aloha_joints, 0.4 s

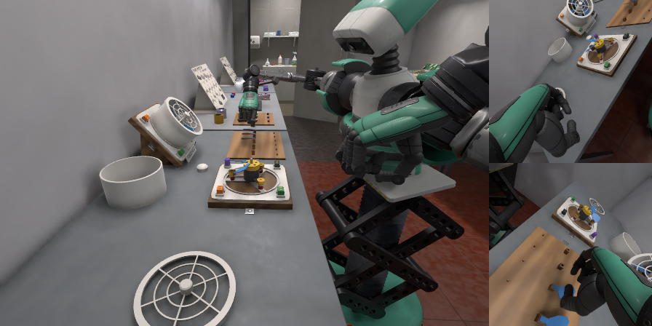R joints 128 97 -109 118 122 -77 -58, 387 -312 932, 0 1 -100, 20 98 1, 8, tips 17 31 107, 18 65 108, 6 43 74, -10 40 66, -21 39 60. L joints 130 117 -79 132 117 -89 -13, 307 358 1048, 0 0 -100, -81 58 0, 4, tips 17 -33 106, 18 -60 108, 7 -43 74, -10 -40 66, -21 -39 60. Torso joints 180. Camera 523 656 1237, -9 -90 -43, -99 11 -1
[2.269, 2.034, -1.374, 2.312, 2.034, -1.558, -0.219, 0.04, 0.017, -0.033, 0.106, 0.018, -0.060, 0.108, 0.007, -0.043, 0.074, -0.010, -0.040, 0.066, -0.021, -0.039, 0.060, 2.240, 1.687, -1.899, 2.063, 2.133, -1.341, -1.005, 0.09, 0.017, 0.031, 0.107, 0.018, 0.065, 0.108, 0.006, 0.043, 0.074, -0.010, 0.040, 0.066, -0.021, 0.039, 0.060, 0.180]

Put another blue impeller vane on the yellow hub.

[2.269, 2.034, -1.374, 2.312, 2.034, -1.558, -0.219, 0.04, 0.017, -0.033, 0.106, 0.018, -0.060, 0.108, 0.007, -0.044, 0.074, -0.010, -0.040, 0.066, -0.022, -0.039, 0.059, 2.184, 1.667, -1.937, 2.049, 2.121, -1.282, -1.079, 0.05, 0.017, 0.032, 0.106, 0.018, 0.060, 0.107, 0.006, 0.043, 0.075, -0.010, 0.040, 0.065, -0.021, 0.039, 0.060, 0.180]
